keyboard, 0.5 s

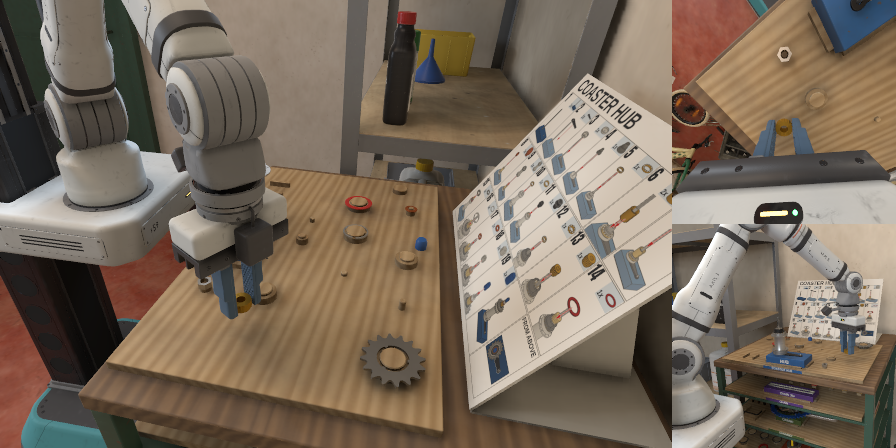R -97 322 354, 0 100 0, 66 0 75, 22. Camera 1241, 2 52 85, 100 -4 0

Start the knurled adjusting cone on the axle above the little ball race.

> a9 r71 w84 x8
